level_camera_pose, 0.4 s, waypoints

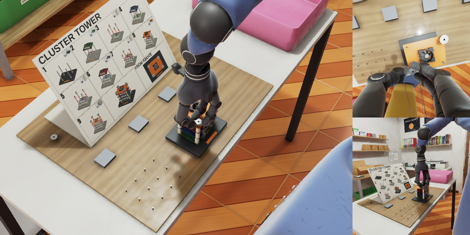R 54 953 751, 3 100 2, 79 -4 62, 5, tips 0 -16 177, 15 6 176, -15 17 180. Camera 1088, 0 78 62, 100 0 0
R514738438503600502579496562005t500500500i500500500m500500500

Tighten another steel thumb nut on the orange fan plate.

R514736437502600503558497581014t500495500i500506500m500505500
